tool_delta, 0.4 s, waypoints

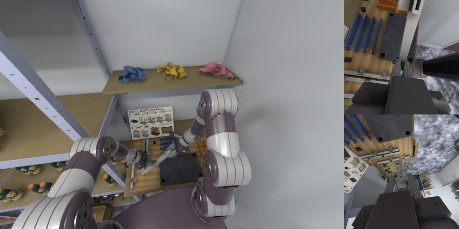R -13 639 339, -61 79 -9, 14 0 -99, 33. L -130 749 322, 61 79 9, 14 0 -99, 10. Base. Camera 976, 0 69 72, 100 0 0

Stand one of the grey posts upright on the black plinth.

R500500500500500500468 L500500500500500500516
